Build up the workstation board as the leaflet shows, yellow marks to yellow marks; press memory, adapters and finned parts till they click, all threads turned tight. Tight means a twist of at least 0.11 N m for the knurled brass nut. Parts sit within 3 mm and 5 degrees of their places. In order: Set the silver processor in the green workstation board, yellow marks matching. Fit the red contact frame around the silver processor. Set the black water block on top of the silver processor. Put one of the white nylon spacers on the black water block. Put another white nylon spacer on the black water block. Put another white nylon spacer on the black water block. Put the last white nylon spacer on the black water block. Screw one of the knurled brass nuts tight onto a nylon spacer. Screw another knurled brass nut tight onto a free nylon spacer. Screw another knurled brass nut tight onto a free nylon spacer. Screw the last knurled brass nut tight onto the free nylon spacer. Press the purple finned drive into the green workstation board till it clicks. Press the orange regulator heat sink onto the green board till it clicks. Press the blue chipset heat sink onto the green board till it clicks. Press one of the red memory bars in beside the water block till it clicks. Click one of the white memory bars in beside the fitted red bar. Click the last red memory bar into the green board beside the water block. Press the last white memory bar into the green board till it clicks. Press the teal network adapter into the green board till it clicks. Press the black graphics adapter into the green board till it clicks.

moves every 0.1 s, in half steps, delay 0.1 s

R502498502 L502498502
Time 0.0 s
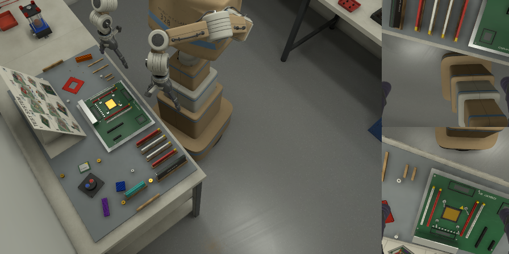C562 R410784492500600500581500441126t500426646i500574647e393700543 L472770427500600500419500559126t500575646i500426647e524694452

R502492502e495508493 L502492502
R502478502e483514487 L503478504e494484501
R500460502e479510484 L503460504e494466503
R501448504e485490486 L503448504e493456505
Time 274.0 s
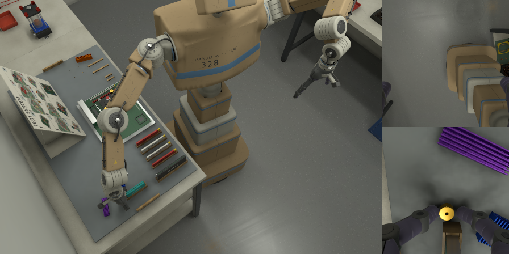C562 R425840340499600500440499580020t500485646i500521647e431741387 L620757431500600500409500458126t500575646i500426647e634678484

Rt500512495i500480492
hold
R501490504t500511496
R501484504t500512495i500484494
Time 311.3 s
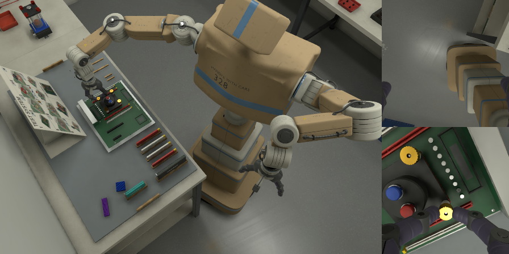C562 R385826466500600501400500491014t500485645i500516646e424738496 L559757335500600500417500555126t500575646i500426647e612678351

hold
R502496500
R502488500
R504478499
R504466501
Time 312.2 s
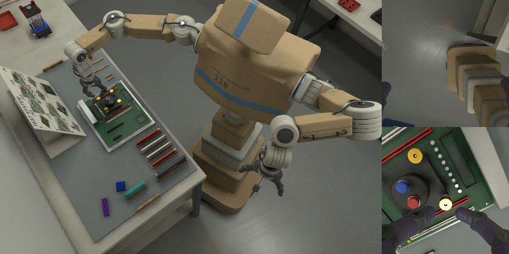C562 R385819466500600501400500492029t500477645i500522646e424736497 L559757335500600500417500555126t500575646i500426647e612678351

R504492501t500479500
Ri500512499
hold
hold
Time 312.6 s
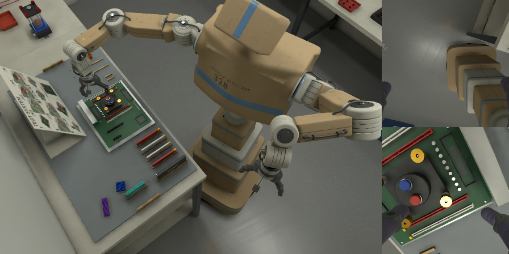C562 R385818466500600501400500492089t500447646i500552647e424734497 L559757335500600500417500555126t500575646i500426647e612678351

hold
hold
R502498502
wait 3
B500501504
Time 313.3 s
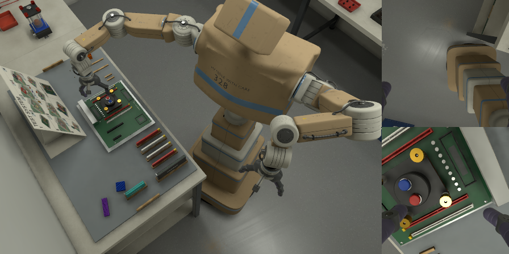C562 R385818466500600501400500492092t500446646i500554647e424734497 L559757335500600500417500555126t500575646i500426647e612678351

B500503515
B500507531
B500510546
B500513559
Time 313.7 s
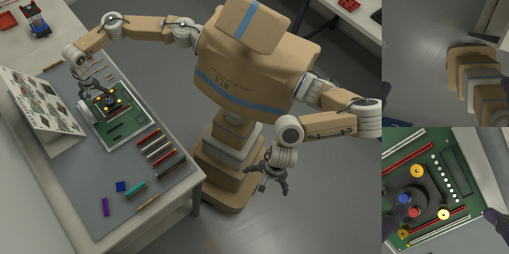C562 R385818458501600500401501487092t500446646i500554647e423734490 L565757335500600500414500551126t500575646i500426647e618678353

R506496499 B500515568
B500516572
B500516570
B500514563
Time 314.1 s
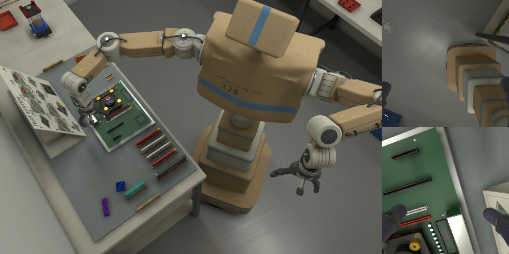C562 R391818422500600501405500469092t500446646i500554647e423734461 L591757335500600500406500535126t500575646i500426647e639678363

B500512554
B500509540
B500505522
B501502512
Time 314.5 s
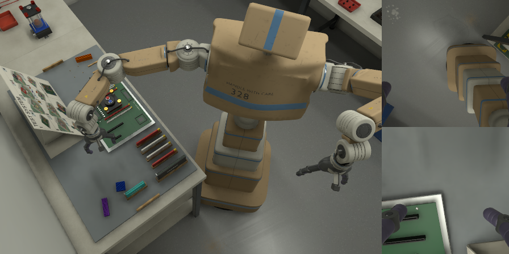C562 R402818394500600501411500455092t500446646i500554647e426734438 L613757339500600500402500520126t500575646i500426647e656678374

B503501515
B505502529
B508503544
B511504557
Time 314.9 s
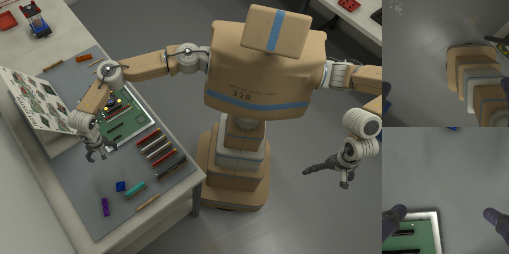C562 R405818384500600501414501450092t500446646i500554647e428734428 L618756341500600500401500514126t500575646i500426647e660678378

B513505565
B514505569
B514505571
B512505564
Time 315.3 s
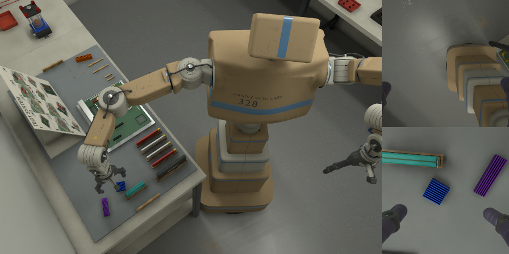C562 R420818349500600501424500435092t500446646i500554647e434734397 L638757346500600500400500495126t500575646i500426647e671678391

B510505554
B508503541
B505502525
hold
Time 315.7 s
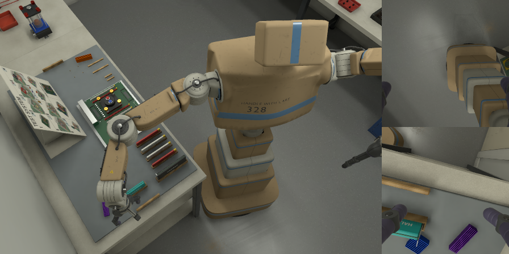C562 R438818322500600501436500423092t500446646i500554647e444734372 L654757354500600500402500479126t500575646i500426647e679678403

hold
hold
hold
hold
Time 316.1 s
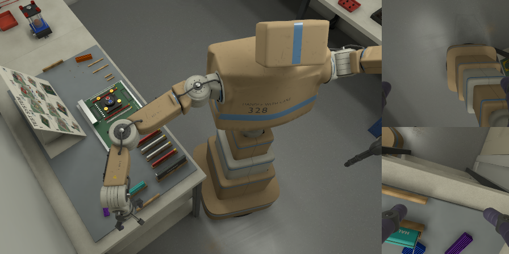C562 R440818319500600501437500422092t500446646i500554647e445734369 L655756355500600500402500478126t500575646i500426647e680678405

hold
hold
hold
R493498507500492500500
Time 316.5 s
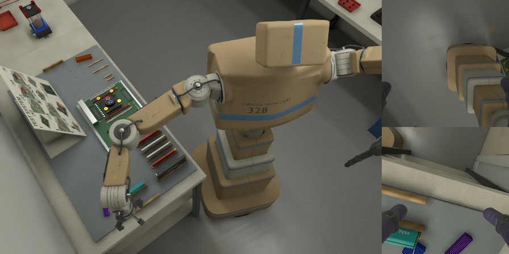C562 R440818319500600501437500422092t500446646i500554647e445734369 L655757355500600500402500478126t500575646i500426647e680678404

R480500514500482500500
R459506522500468500500
R441510531498452500500
R424512539498438500500
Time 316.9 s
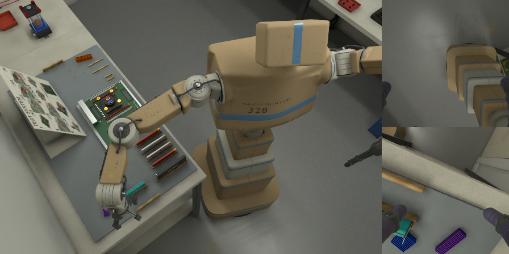C562 R434819322500600501451501413092t500446646i500554647e444734371 L655757355500600500402500478126t500575646i500426647e680678404

R414514542498430500500
R412516543498426500500
R418518540500430500500
R431518535500440502500e518514474
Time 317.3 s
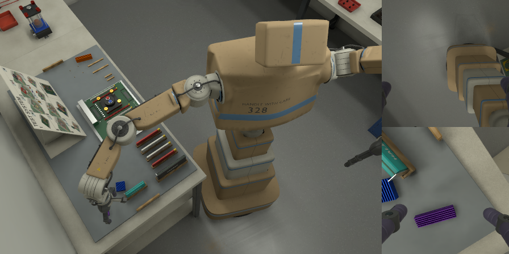C562 R416823331500600500499500400092t500446646i500554647e442735374 L655757355500600500402500478126t500575646i500426647e680678404

R450518526498454502500e520520474
R468514516498472502500e518520478
R487510508500486502500e515516483
Re508508490
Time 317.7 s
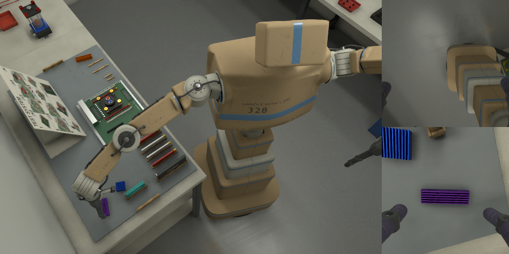C562 R406827335500600500527500404092t500446646i500554647e446738369 L655757355500600500402500478126t500575646i500426647e680678404

R503498504
hold
hold
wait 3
R505496505
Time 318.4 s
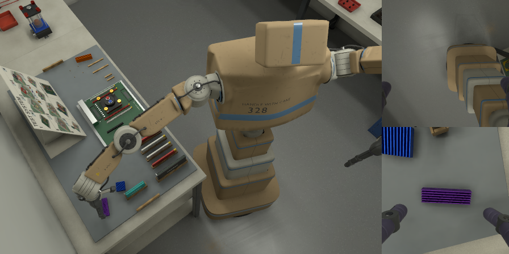C562 R406828335500600500528500404092t500446646i500554647e446739368 L655757355500600500402500478126t500575646i500426647e680678404

hold
hold
hold
R505504503
R505514503498502498500
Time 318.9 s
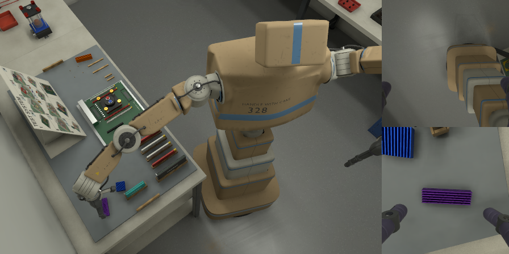C562 R406828335500600500528500404092t500446646i500554647e446739369 L655757355500600500402500478126t500575646i500426647e680678404

R504528501
R504538501
R505538503
R503532506
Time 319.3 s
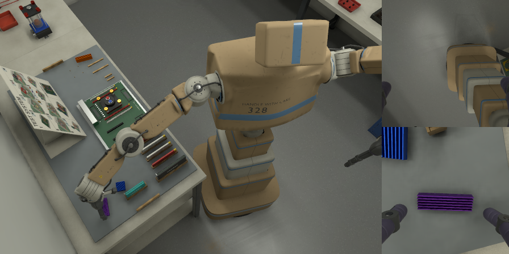C562 R406834335501600500527499404092t500446646i500554647e448744367 L655757355500600500402500478126t500575646i500426647e680678404

R503522504
R503514504
hold
R503498504
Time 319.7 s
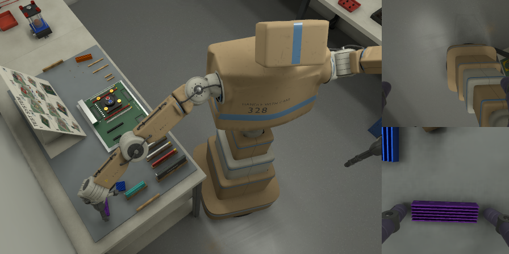C562 R406840335500600500527499404092t500446646i500554647e450749366 L655757355500600500402500478126t500575646i500426647e680678404

hold
hold
Rt500508500i500488500
hold
Rt500511500i500489500
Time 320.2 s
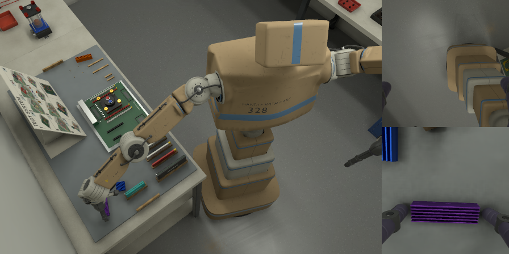C562 R406841335500600499527499404083t500449646i500549647e451749366 L655757355500600500402500478126t500575646i500426647e680678404

Rt500504500i500495500
Rt500512499i500483498
Rt500521497i500470495
R503492504t500522497i500467494
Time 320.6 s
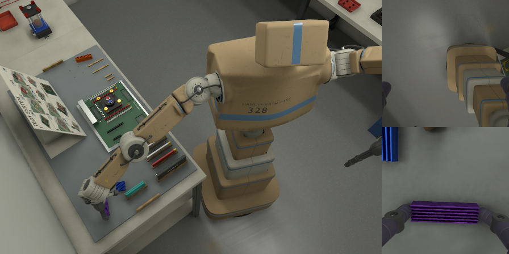C562 R406841335500600499527499404075t500453646i500545646e451749366 L655757355500600500402500478126t500575646i500426647e680678404

R503484504t500526496i500464492
R511474504500496500500
R523464504500488500500
R543456500500472500500
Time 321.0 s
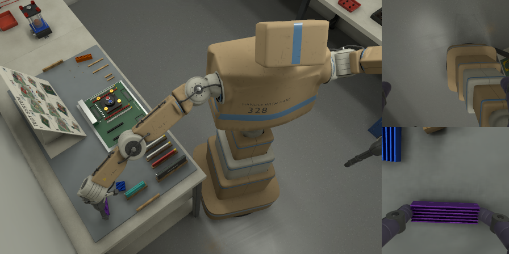C562 R407838335500600499529499404074t500454646i500544646e449747367 L655757355500600500402500478126t500575646i500426647e680678404

R565452498500454500500
R584454494500438500500
R600460491500428500500
R604466491500424500500
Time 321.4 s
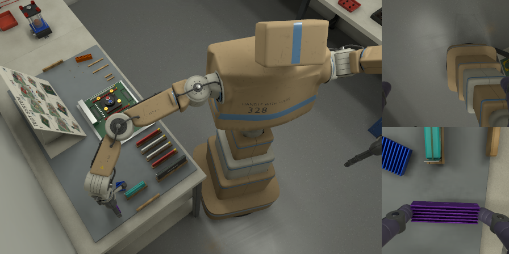C562 R421829333499600499561500421074t500454646i500544646e440736378 L655757355500600500402500478126t500575646i500426647e680678404

R608466490502422498500
R606466490502424498500
R606466490502424498500
R598468492500428500500
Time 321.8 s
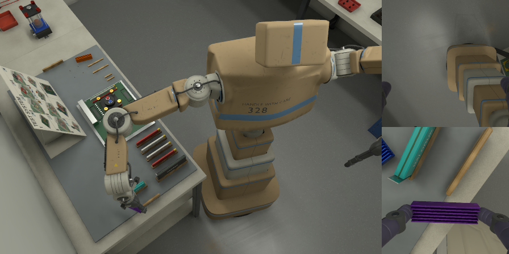C562 R442822330499600499594500465074t500454646i500544646e439733380 L655757355500600500402500478126t500575646i500426647e680678404

R588470494500434500500
R568476495502448498500
R544484498502468498500
R526490499500482498500
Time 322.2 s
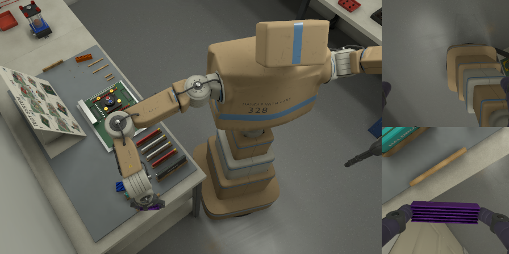C562 R459817329500600500600500508074t500454646i500544646e441733376 L655757355500600500402500478126t500575646i500426647e680678404

R511494502
hold
hold
hold
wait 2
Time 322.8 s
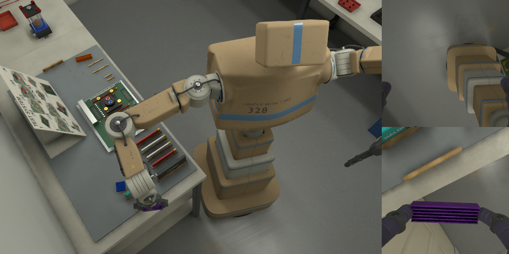C562 R461817328500600500599500512074t500454646i500544646e441733375 L655757355500600500402500478126t500575646i500426647e680678404

R500498502
hold
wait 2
B500500497
B499500487
